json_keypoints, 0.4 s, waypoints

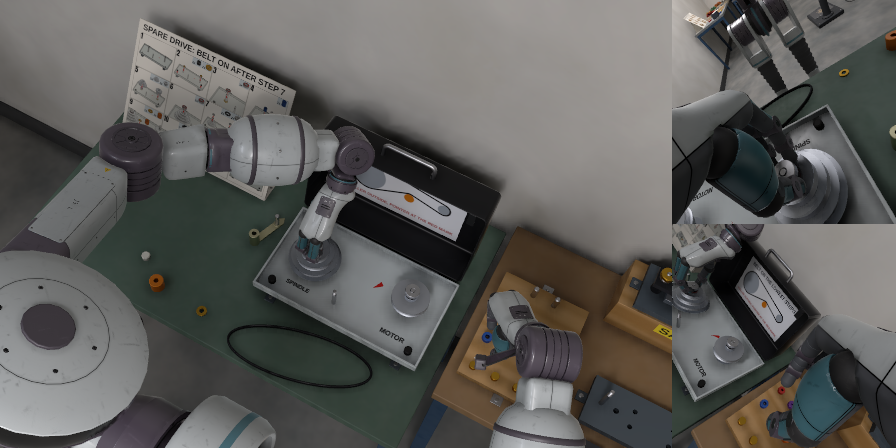R 523 -459 1124, 0 0 -100, 87 49 0, 20, tips 21 30 153, 22 86 154, 9 55 93. L 633 -28 909, 0 -1 -100, 100 9 0, 18, tips 31 -38 153, 36 -77 154, 8 -76 153. Base. Camera -144 -411 2537, 45 20 -87, 48 -88 5
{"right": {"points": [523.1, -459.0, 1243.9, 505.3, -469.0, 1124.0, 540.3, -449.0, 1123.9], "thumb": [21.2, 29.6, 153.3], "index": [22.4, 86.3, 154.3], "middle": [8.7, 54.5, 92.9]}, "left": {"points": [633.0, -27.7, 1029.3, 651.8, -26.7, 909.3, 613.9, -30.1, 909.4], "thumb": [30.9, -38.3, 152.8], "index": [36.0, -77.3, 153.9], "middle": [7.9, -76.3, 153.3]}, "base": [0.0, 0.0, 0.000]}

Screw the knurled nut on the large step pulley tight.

{"right": {"points": [521.9, -457.3, 1245.3, 504.3, -467.3, 1125.3, 539.4, -447.3, 1125.3], "thumb": [21.4, 29.3, 153.3], "index": [22.6, 86.7, 154.4], "middle": [8.7, 54.5, 92.6]}, "left": {"points": [630.4, -26.9, 1030.4, 641.7, -26.6, 910.3, 618.1, -28.2, 910.4], "thumb": [21.9, -83.4, 131.8], "index": [30.0, -56.4, 145.9], "middle": [7.2, -58.8, 144.3]}, "base": [0.0, 0.1, 0.000]}
